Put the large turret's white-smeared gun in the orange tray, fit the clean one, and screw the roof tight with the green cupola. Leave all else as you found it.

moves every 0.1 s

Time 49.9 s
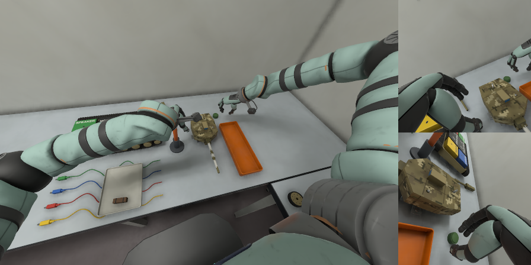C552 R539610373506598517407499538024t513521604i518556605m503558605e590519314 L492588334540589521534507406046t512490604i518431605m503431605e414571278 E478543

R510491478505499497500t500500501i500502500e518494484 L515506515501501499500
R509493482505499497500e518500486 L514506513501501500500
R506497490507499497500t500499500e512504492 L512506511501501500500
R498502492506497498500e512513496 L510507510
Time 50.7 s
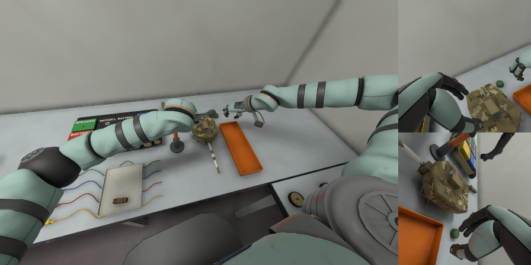C552 R544610365513592536406500534025t513521605i518558605m503558605e609531302 L503595344541589520531507405046t512490604i518431605m503431605e425572281 E478543

R502504501509498497500e514533493 L511511511501502499500
R501510504509499497500e509536496 L513516514e508502499
R500511505508499498500e506533497 L515517515500501500500e520502503
R501507503e502520499 L514516513500501500500
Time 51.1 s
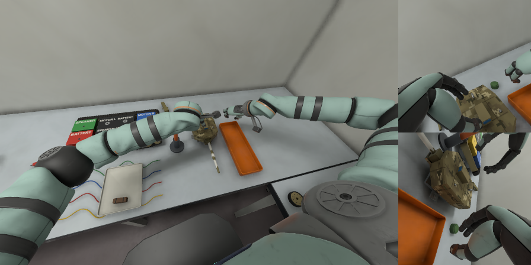C552 R545613367516587546405501532025t513521605i518558605m503558605e613545300 L508601350542589520529508405046t512490604i518431605m503431605e432573283 E478543

R500501500502500500500 L510514509501501500500
L505507503
L500501499
L499499498500500500500
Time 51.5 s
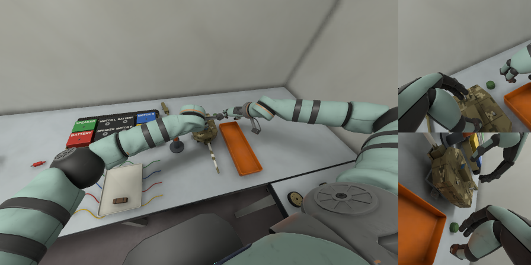C552 R545614368516586549405500532025t513521605i518558605m503558605e613547300 L512607354542589520528508404046t512490604i518431605m503431605e436574282 E478543

hold
L500499499
L499503499
R500498498 L499508499
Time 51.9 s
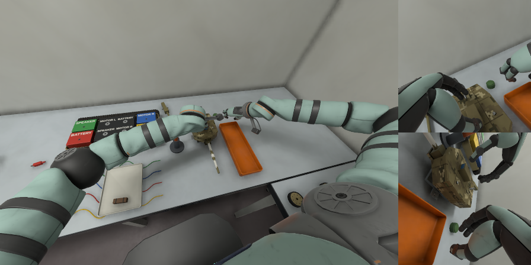C552 R545614368516586549405500532025t513521605i518558605m503558605e613547300 L512608354542589519528508404046t512490604i518431605m503431605e436574282 E478543

L499511498
L500511498t501496500i500503500m500502500
L500509499t501494500i500505500m500505500
L499507499i500505500
